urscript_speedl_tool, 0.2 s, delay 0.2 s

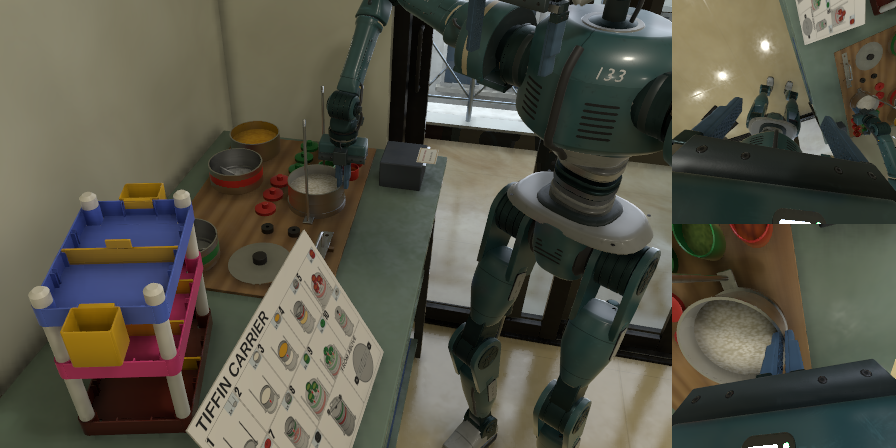R 10 839 1300, -1 100 2, 98 1 -20, 5. L 235 329 835, 0 100 0, -66 0 75, 110. Base. Camera 916, 0 60 80, 100 1 0

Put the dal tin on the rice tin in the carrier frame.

speedl(in_tool([0.000, 0.000, 0.000, 0.00, 0.00, 0.00]), a=5) # right
rq_move(196) # right
speedl(in_tool([0.000, 0.000, 0.000, 0.00, 0.00, 0.00]), a=5) # left
rq_move(0) # left
set_base([0.000, 0.000, 0.00])
